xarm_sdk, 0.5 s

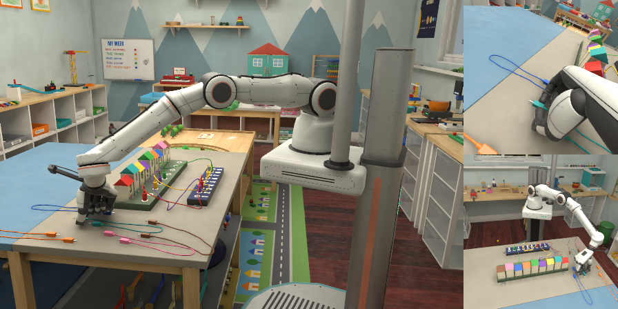R 686 462 758, 26 14 -96, 46 -89 0, 1, tips 25 50 154, 26 82 156, 9 62 105, -14 57 94, -30 56 85. Base. Camera -274 1303 1338, 43 -86 -28, -89 -45 2
arm.set_servo_cartesian([686.0, 461.8, 757.6, -180.0, -17.2, 27.2])
arm.set_gripper_position(4)
arm.move_thumb(24.5, 50.1, 154.3)
arm.move_index(25.8, 82.4, 156.5)
arm.move_middle(9.0, 61.7, 105.4)
arm.move_ring(-14.2, 57.0, 94.2)
arm.move_little(-30.0, 55.7, 84.8)
base.move(0.0, 0.0, 0.0)

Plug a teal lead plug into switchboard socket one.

arm.set_servo_cartesian([686.1, 461.9, 757.3, -180.0, -17.2, 27.2])
arm.set_gripper_position(0)
arm.move_thumb(25.3, 54.4, 152.2)
arm.move_index(26.8, 78.3, 154.5)
arm.move_middle(9.1, 61.3, 97.0)
arm.move_ring(-14.0, 56.8, 86.2)
arm.move_little(-29.1, 56.9, 78.0)
base.move(-0.1, -0.1, 0.0)
